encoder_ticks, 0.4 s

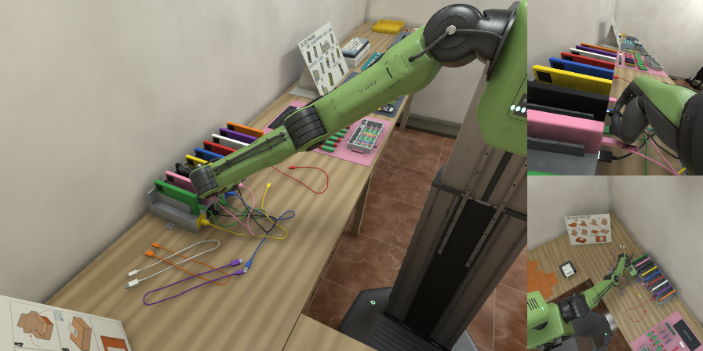R joints 25 42 31 -96 156, 262 -657 83, -12 -38 -92, -99 4 12, 0, tips 16 36 107, 19 54 109, 7 46 63, -10 43 56. Torso joints 841. Base. Camera 804 -42 789, -60 -49 -63, -62 79 -2
2329,2529,2396,960,3824,0,16,36,107,19,54,109,7,46,63,-10,43,56,841,0,0,2048

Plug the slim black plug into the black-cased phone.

2357,2534,2349,991,3837,0,21,56,94,24,35,94,7,46,63,-10,43,56,841,0,0,2048
